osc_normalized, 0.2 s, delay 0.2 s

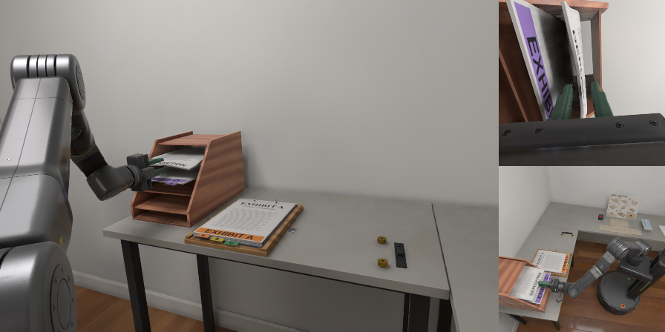R 627 610 975, 96 29 0, 0 0 100, 27. Base. Camera 36 -339 1209, 72 66 -23, 66 -75 -6

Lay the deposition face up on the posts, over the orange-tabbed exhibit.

[0.028, 0.008, -0.003, 0.000, 0.000, 0.000, 0.52, 0.000, 0.000, 0.000]
